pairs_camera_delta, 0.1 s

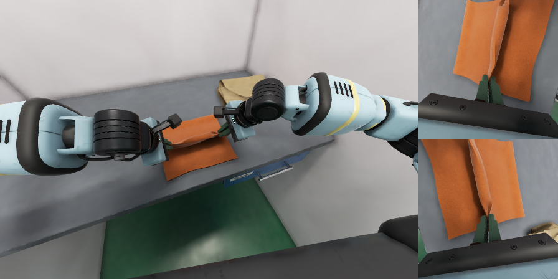R 46 -25 493, -41 30 86, -31 -93 18, 5. L -133 21 451, 13 15 98, 30 94 -18, 5. Base. Head -8 48. Camera 1236, 0 -67 -74

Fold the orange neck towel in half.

R: position x=+7 y=+26 z=-2 rotation rx=+3.5 ry=-0.7 rz=+0.7 grip=-5 | L: position x=+6 y=+27 z=-1 rotation rx=+3.5 ry=-1.1 rz=+1.0 grip=-5 | base forward=+0 left=+0 turn_left=+0.0
